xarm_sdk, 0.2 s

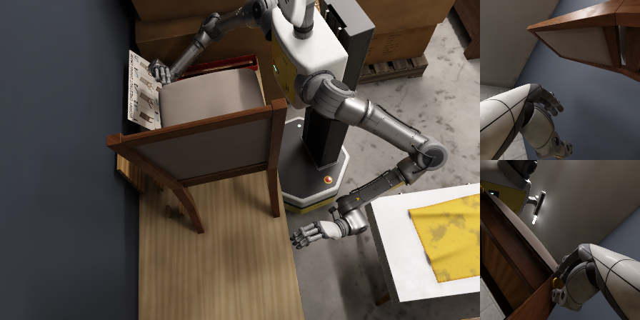R 567 -215 397, 16 99 -1, -30 6 95, 19, tips 16 33 134, 26 68 136, 6 68 135, -11 46 60. L 314 577 345, 96 12 -27, -28 12 -95, 59, tips 12 -13 134, 25 -89 135, 6 -89 135, -11 -89 131. Base. Camera 485 807 1598, -7 -43 -90, -93 35 -10
right.set_servo_cartesian([566.7, -215.2, 396.6, 90.5, 17.7, 170.8])
right.set_gripper_position(152)
right.move_thumb(15.7, 32.7, 133.8)
right.move_index(25.7, 67.5, 135.5)
right.move_middle(6.1, 67.5, 135.1)
right.move_ring(-10.9, 46.4, 60.0)
left.set_servo_cartesian([313.5, 577.3, 345.3, -105.7, 8.7, -85.0])
left.set_gripper_position(487)
left.move_thumb(12.4, -13.2, 134.2)
left.move_index(24.9, -88.9, 135.5)
left.move_middle(6.4, -88.7, 135.4)
left.move_ring(-11.3, -89.5, 131.5)
base.move(0.0, 0.0, 0.0)

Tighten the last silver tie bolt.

right.set_servo_cartesian([567.4, -215.4, 397.3, 90.4, -9.3, 170.3])
right.set_gripper_position(26)
right.move_thumb(18.1, 66.7, 119.8)
right.move_index(22.7, 48.8, 128.5)
right.move_middle(5.8, 50.9, 127.1)
right.move_ring(-10.9, 45.8, 60.3)
left.set_servo_cartesian([313.7, 577.6, 345.0, -105.7, 8.7, -85.0])
left.set_gripper_position(489)
left.move_thumb(12.8, -12.9, 134.4)
left.move_index(24.9, -89.1, 135.5)
left.move_middle(6.3, -88.5, 135.4)
left.move_ring(-11.3, -89.6, 130.9)
base.move(0.0, 0.1, 0.0)
